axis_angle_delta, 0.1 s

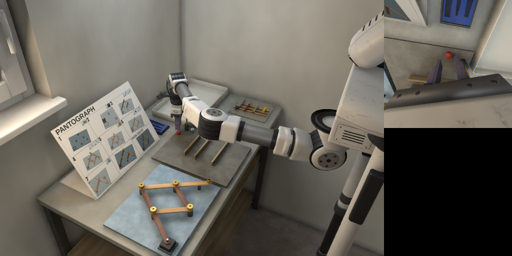R 865 -143 69, 0 0 -100, 38 -93 0, 30. Camera 227 890 928, 39 -71 -59, -87 -48 1

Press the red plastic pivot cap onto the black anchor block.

position: 0.1 -0.2 -1.1; rotation: -0.74 -0.36 0.57 0.5
